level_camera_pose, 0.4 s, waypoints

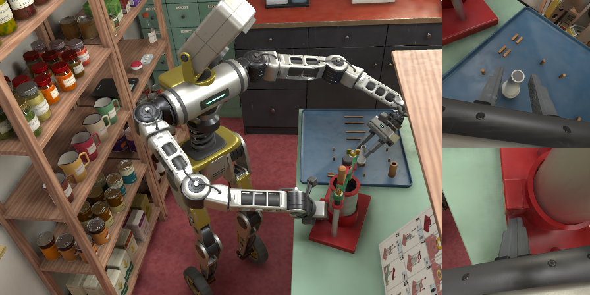R 197 1113 901, 42 82 40, 89 -29 -34, 0. L 397 1075 1158, -72 64 -25, -32 0 95, 39. Base. Camera 2031, -7 65 75, 99 11 0
R549778475542582540589471466000 L599769540428564475468500595039 B500500500

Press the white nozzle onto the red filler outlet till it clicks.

R549781475540583539590472466000 L599777539428565476468500595039
